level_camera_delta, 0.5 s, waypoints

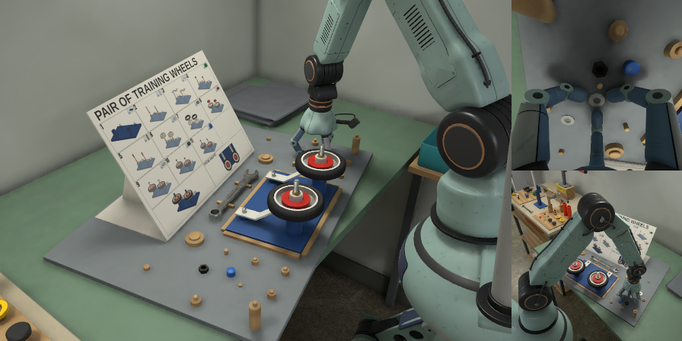R 164 632 1071, 0 100 0, -65 0 -76, 32, tips 0 -24 133, 21 12 132, -20 12 133. Base. Camera 644, 0 53 85, 100 0 0

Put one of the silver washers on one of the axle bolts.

R500502500500500500491t500504500i496498500m504497500 B500500500
